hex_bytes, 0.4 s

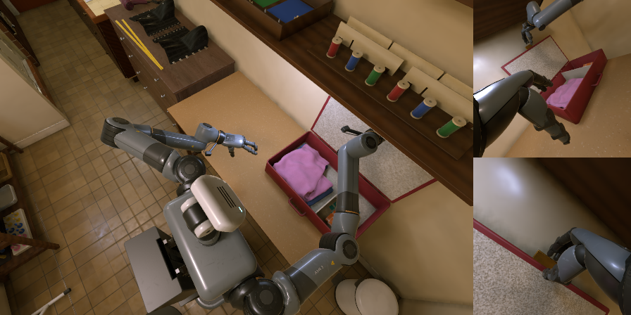R 588 735 543, 56 71 42, 57 -70 43, 28, tips 17 24 124, 25 69 125, 6 69 125, -13 40 66. L 38 967 541, 42 91 -6, -91 42 3, 96, tips 17 13 122, 29 -106 123, 6 -107 125, -13 -41 67. Base. Camera 1218, 0 88 47, 100 0 0

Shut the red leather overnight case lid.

7FE82D82880E801801B5B800800800800800800800800800800800800800800800800800800000800800800800800800800800800800800800800800800
